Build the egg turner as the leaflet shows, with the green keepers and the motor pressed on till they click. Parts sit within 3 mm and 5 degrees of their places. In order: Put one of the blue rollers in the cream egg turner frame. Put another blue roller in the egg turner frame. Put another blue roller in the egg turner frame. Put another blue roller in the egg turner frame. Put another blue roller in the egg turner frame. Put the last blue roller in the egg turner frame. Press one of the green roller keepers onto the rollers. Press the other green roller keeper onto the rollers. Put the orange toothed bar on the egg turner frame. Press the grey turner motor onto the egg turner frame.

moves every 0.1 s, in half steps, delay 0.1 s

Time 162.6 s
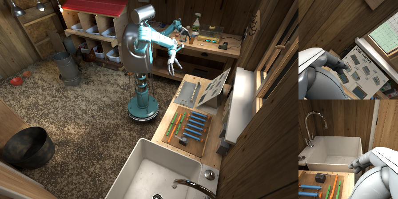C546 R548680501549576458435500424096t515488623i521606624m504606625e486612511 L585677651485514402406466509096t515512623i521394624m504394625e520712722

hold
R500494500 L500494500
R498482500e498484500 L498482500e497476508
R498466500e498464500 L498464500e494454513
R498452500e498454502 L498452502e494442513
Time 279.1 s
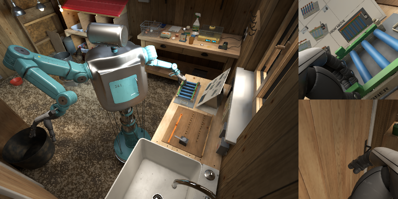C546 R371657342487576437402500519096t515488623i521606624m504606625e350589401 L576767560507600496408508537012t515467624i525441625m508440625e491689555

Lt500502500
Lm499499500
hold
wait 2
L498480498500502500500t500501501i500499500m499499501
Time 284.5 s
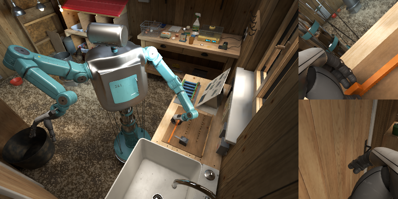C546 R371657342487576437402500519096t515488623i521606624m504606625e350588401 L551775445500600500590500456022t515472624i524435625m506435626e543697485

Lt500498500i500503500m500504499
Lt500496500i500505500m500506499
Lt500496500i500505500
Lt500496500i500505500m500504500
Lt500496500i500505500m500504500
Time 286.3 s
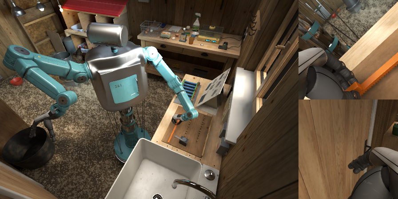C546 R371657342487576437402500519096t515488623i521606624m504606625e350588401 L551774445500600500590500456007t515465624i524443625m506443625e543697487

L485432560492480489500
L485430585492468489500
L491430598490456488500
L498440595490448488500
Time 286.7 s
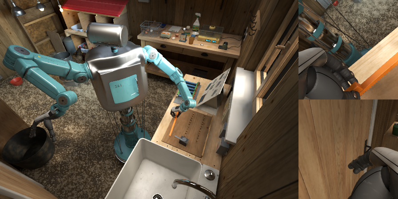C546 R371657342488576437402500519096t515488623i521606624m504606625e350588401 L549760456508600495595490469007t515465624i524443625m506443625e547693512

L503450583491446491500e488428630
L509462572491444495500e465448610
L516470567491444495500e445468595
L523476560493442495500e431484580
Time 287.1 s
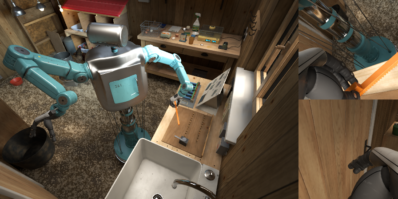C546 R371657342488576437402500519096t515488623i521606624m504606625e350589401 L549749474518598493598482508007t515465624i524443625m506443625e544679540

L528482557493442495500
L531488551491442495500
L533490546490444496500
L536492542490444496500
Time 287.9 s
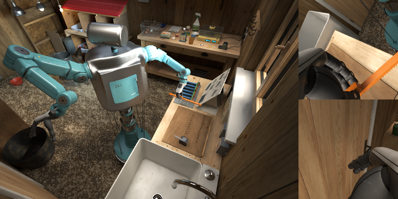C546 R371657342488576437402500519096t515488623i521606624m504606625e350588401 L563743495528596499556484581007t515465624i524443625m506443625e515679560

L545504533488442496500
L547506534488442496500
L549506534488444496500
L551508536488444496500
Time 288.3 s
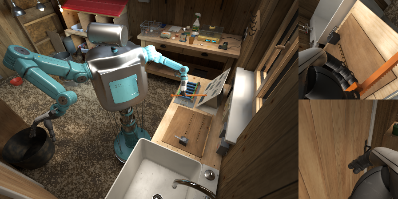C546 R371657342488576437402500519096t515488623i521606624m504606625e350588401 L573744503529596503518491598007t515465624i524443625m506443625e506683559

L551512538488444498500
L552514540486444498500
L554514543486444500500
L554518545486444502500
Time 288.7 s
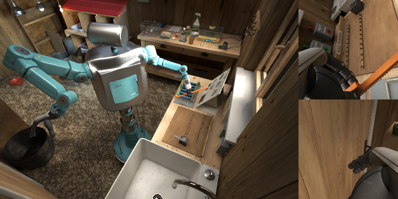C546 R371657342488576437402500519096t515488623i521606624m504606625e350588401 L584746511528596506476501597007t515465624i524443625m506443625e501688556

L554520545485444504500
L554526547487444508500
L555530547486444512500
L554534545488448514500
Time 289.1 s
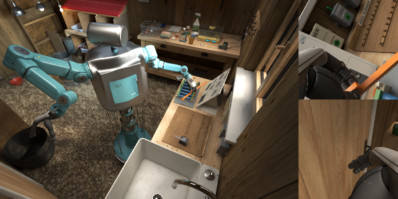C546 R371657342488576437402500519096t515488623i521606624m504606625e350588401 L595751521522597506439509579007t515465624i524443625m506443625e503694550

L548536542487452516500
L539534534489458517500
L531528525494468515500
L522522516496478514500
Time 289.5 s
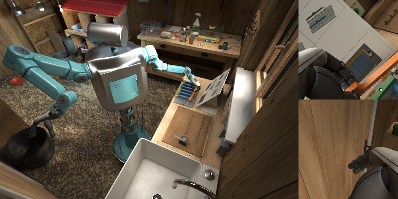C546 R371657342488576437402500519096t515488623i521606624m504606625e350588401 L604759530508600502414506551007t515465624i524443625m506443625e511697545

L515516508498486510500
L507510505499492504500
hold
hold
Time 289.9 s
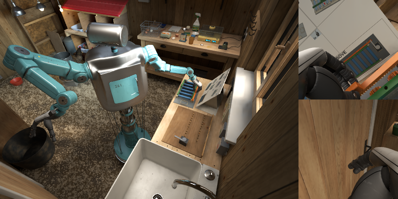C546 R371657342487576437402500519096t515488623i521606624m504606625e350588401 L607762532501600500409501540007t515465624i524443625m506443625e517697542

hold
hold
L500502500502502498500
L498506500503502494500
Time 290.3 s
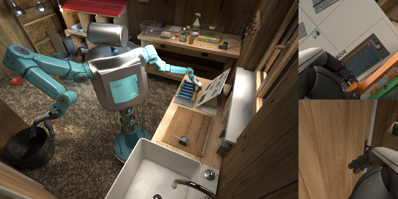C546 R371657342487576437402500519096t515488623i521606624m504606625e350588401 L607762532501600500408501540007t515465624i524443625m506443625e517697542

L498508500503502496500
L498506500
L500506500
L498508502
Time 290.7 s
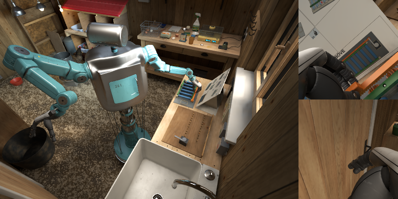C546 R371657342487576437402500519096t515488623i521606624m504606625e350588401 L607764532503600502409502541007t515465624i524443625m506443625e516697542

L498510502
L500510500
L500512500
L500510500
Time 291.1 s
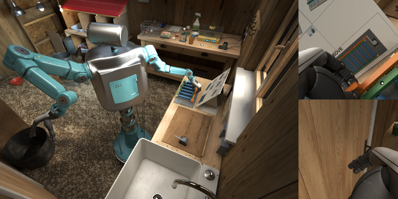C546 R371657342487576437402500519096t515488623i521606624m504606625e350588401 L607766533503600501409502541007t515465624i524443625m506443625e516698541

L500506500
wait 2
Lt501486496i499507498m500506497
Lt500495499i500502499m500502499
Lt500501500i500499500m500499500
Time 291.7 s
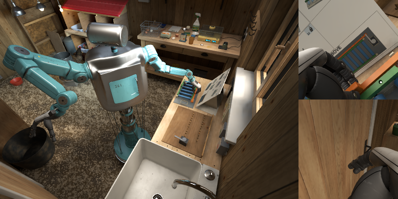C546 R371657342487576437402500519096t515488623i521606624m504606625e350588401 L607767533503600501409502541007t515465624i524443625m506443625e517698541

Lt500501500i500499500m500499500
Lt500502500i500498500m500498500
Lt500502500i500498500m500498500
Lt500505500i500493500m500494500
hold
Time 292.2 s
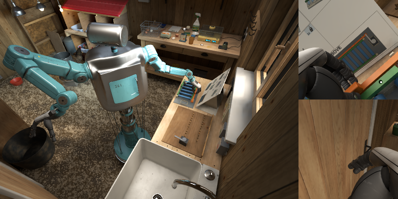C546 R371657342487576437402500519096t515488623i521606624m504606625e350588401 L607767533503600502409502541013t515468624i524440625m506440625e516698541

Lt500503500
Lm500498500
hold
hold
L498480498t500505500i500495500m500495500
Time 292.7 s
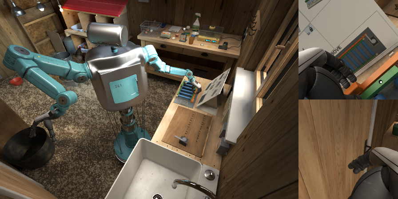C546 R371657342487576437402500519096t515488623i521606624m504606625e350588401 L607767533503600501409502541022t515472624i524435626m506435625e516698541

L495462491501502496500t500510500i500490500m500489500e478502509
L481456463504506490500t500515500i500485500m500484500
L466462434506510485500t501514500i500486500m500486500
L453472408509514483500
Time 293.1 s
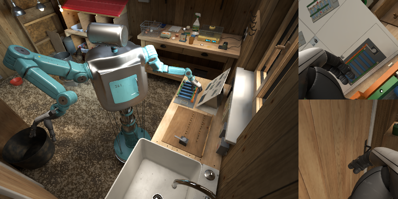C546 R371657342487576437402500519096t515488623i521606624m504606625e350588401 L604760528508600503410506544045t515483624i524423626m506422625e512699542

L450482393507520481500
L451490385503526480500t500502500
L453496385503532482500e466506495
L455500386500538484500e485498506
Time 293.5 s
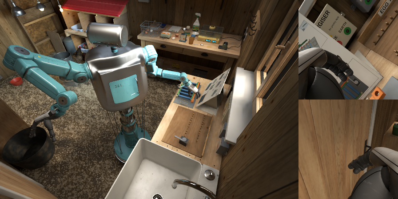C546 R371657342487576437402500519096t515488623i521606624m504606625e350588401 L595756505522597506420515558058t515490624i524417626m506417625e499704538

L455502388500542488500
L457504388497548491500
L460504391497552493500
L465506398497556495500
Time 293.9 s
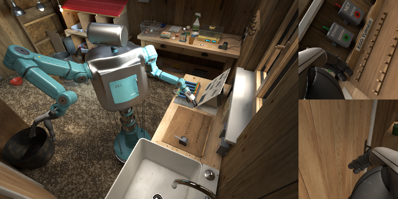C546 R371657342487576437402500519096t515488623i521606624m504606625e350589401 L586757480532595497444521580058t515490624i524416626m506417625e498704539

L469504402496556497500
L470500406498556500500
L470498404500556502500e599474487
L469494400503556505500e597482464
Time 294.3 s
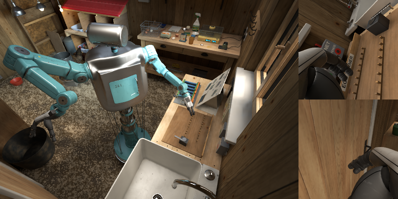C546 R371657342487576437402500519096t515488623i521606624m504606625e350589401 L579757459530594483481523595058t515490624i524416626m506417625e514698542

L466490394507556505500e590492441
L465488387509552507500
L463490385513548508500
L461492383517544509500
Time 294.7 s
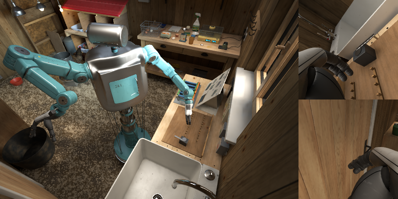C546 R371657342487576437402500519096t515488623i521606624m504606625e350589401 L571755435518596479518518597058t515490624i524416626m506417625e533697531

L461496383521540511500
L463502385524536514500
L466506394524532512500
L472508417519524509500
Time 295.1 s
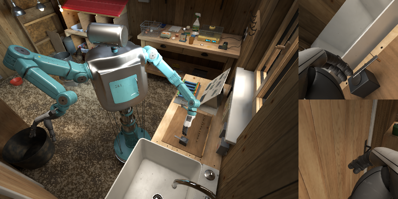C546 R371657342487576437402500519096t515488623i521606624m504606625e350589401 L563756412505600492544505589058t515490624i524416626m506417625e543698503

L481506442513516508500
L490504472507508505500
hold
L500500500
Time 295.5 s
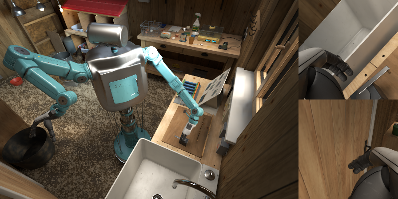C546 R371657342487576437402500519096t515488623i521606624m504606625e350589401 L560757402500600501553499584059t515490624i524416626m506417625e544695482

L502498498498500500500
hold
L500500500
L500504500
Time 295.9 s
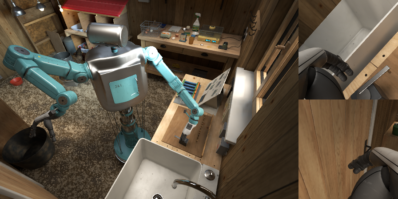C546 R371657342487576437402500519096t515488623i521606624m504606625e350589401 L560757402500600500554500584059t515490624i524416626m506417625e544695482

L500516500
L498532500
L500540500
L500542500
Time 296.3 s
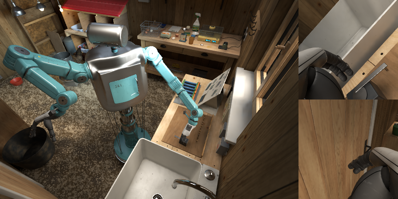C546 R371657342487576437402500519096t515488623i521606624m504606625e350589401 L560762402500600500554500584059t515490624i524416626m506417625e543695481

L500538500
L500532500
L500518500
hold
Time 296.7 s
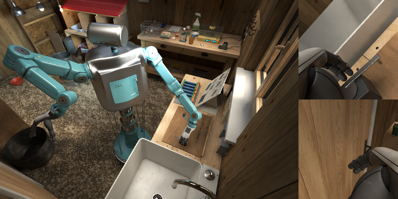C546 R371657342487576437402500519096t515488623i521606624m504606625e350589401 L560769402500600500554500584059t515490624i524416626m506417625e541696477

hold
Lt500497500i500503500m500503500
Lt500494500i500505500m500505500
hold
Lt500495500i500505500m500505500
Lt500496500i500505500m500505500
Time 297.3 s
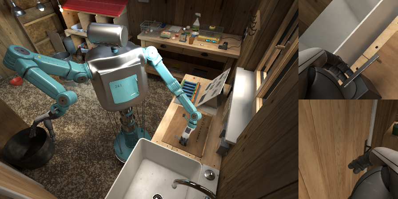C546 R371657342487576437402500519096t515488623i521606624m504606625e350589401 L560769402500600500554500584050t515486624i524421626m506421625e540696476

Lt500496500i500506500m500505500
Lt500496500i500506500m500505500
Lt500501500i500506500m500505500
Lt500497499i499502499m500501499
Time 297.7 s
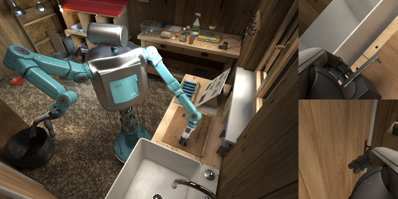C546 R371657342487576437402500519096t515488623i521606624m504606625e350589401 L560769402500600500554500584042t515483625i524426626m506426625e540696476

Lt501488498i499504499m500503499
Lt501480496i499506498m500505498
Lt501480496i499508498m500507498
Li499510498m500509497
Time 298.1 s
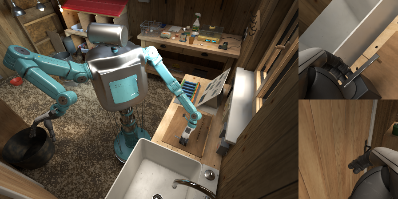C546 R371657342487576437402500519096t515488623i521606624m504606625e350589401 L560770402500600500554500584039t515481624i524427625m506427625e540696476

Lm500509498
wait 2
L502478500500498500500
L504454503500492500500
L506434515500474500500
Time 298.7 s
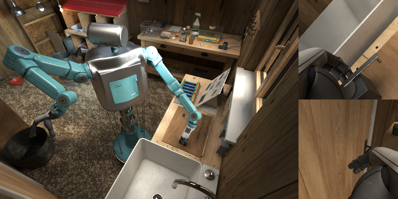C546 R371657342487576437402500519096t515488623i521606624m504606625e350589401 L560768402500600500553500585039t515481624i524427625m507427625e541696477

L504426527502456502500
L505426533502448500500
L505430531502444500500
L503438531502444500500
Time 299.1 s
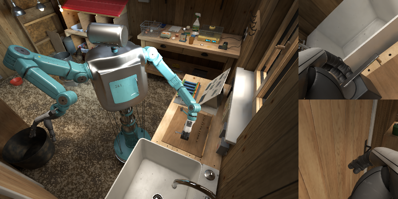C546 R371657342487576437402500519096t515488623i521606624m504606625e350589401 L561754407500600501528499596039t515481624i524427625m507427625e544697494

L501444533502444500500e488508553
L500450536502444498500
L500456536502442498500
L500460538503442496500
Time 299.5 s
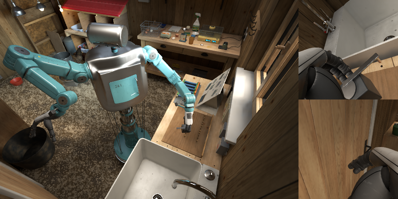C546 R371657342487576437402500519096t515488623i521606624m504606625e350589401 L561742414500600503488498599039t515481624i524427625m507427625e542698506

L498464538501444494500
L498470540499444492500
L498474542499444492500
L497478546499444492500
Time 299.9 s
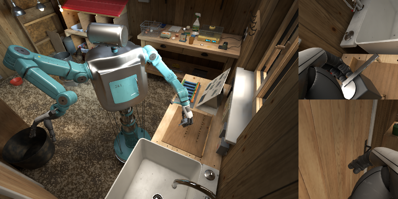C546 R371657342487576437402500519096t515488623i521606624m504606625e350589401 L561734422503600503448499586039t515481624i524427625m507427625e535702512

L497484548497444491500
L494492550496444489500
L494498554494444487500
L493504558492446487500t502482496m499509497
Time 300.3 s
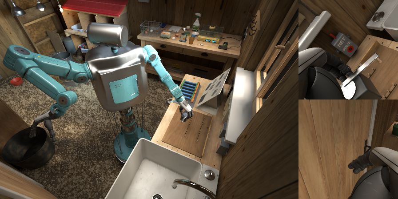C546 R371657342487576437402500519096t515488623i521606624m504606625e350589401 L561730433509600503418505557039t515481624i524427625m507427625e526707514

L495510562492448487500
L498518566490448486500
L499526573488446488500
L500534579484446487500
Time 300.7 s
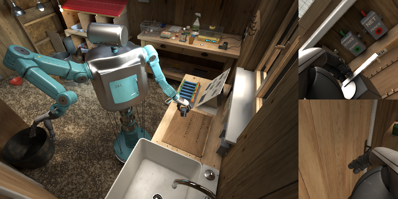C546 R371657342487576437402500519096t515488623i521606624m504606625e350589401 L560732446517598501404517521039t515481624i524427625m506427625e512710519

L505540588484448487500
L509546597481448491500e440484549
L515550601481448495500e469476556
L522552605480450499500e478476549
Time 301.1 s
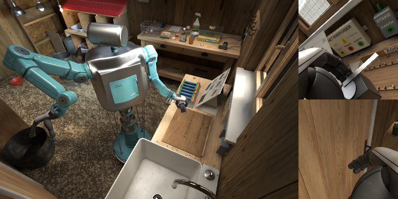C546 R371657342488576437402500519096t515488623i521606624m504606625e350588401 L561740464526597497405525480039t516481624i524427625m506427625e497709529

L530554608481450503500e486480540
L534552608484448510500e501482531
L539548603488448514500e512490516
L542544594493448521500e517502495
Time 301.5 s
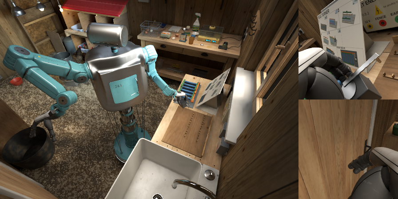C546 R371657342488576437402500519096t515488623i521606624m504606625e350589401 L567752487525596493419517443039t516481624i524427625m506427625e495704538

L540540581496450524500e522514475
L535534562501456522500e524522459
L528528545503464521500e529522456
L518522529503472517500
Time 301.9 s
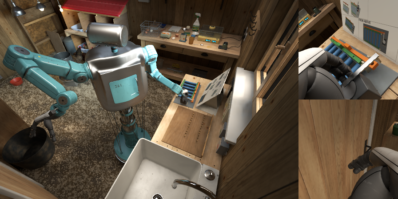C546 R371657342488576437402500519096t515488623i521606624m504606625e350589401 L574761505512599496443503418039t516481624i524427625m506427625e499706534

L513516518506480513500
L508512511505486509500
L505508507503490507500
L502504502
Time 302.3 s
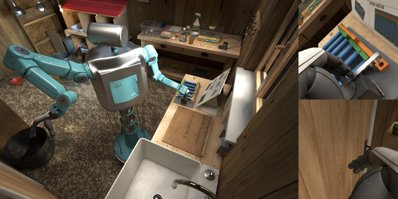C546 R371657342487576437402500519096t515488623i521606624m504606625e350589401 L577765510502600500457500410039t516481624i524427625m506427625e505709528

L502500500502498500500
hold
hold
L500500500500504500500
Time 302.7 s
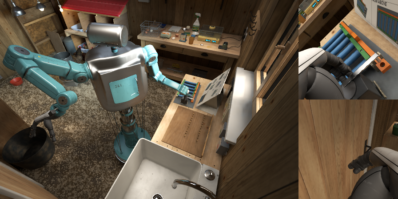C546 R371657342487576437402500519096t515488623i521606624m504606625e350589401 L578766510500600501460501408039t516481624i524427625m506427625e506709526

L500502500
L498504500500504502500
L498504500
L500506500500500500500
